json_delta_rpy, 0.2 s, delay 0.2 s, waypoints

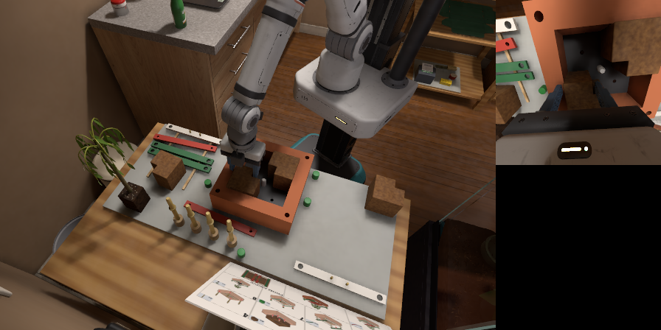R 548 38 111, 0 0 -100, -40 92 1, 63. Camera 857 387 797, -39 -42 -82, -72 70 -1

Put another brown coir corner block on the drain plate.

{"arm": {"position": {"x": 3.7, "y": -4.4, "z": 21.4}, "rotation": {"roll": -0.4, "pitch": -0.2, "yaw": 0.7}, "grip": 0.60}}
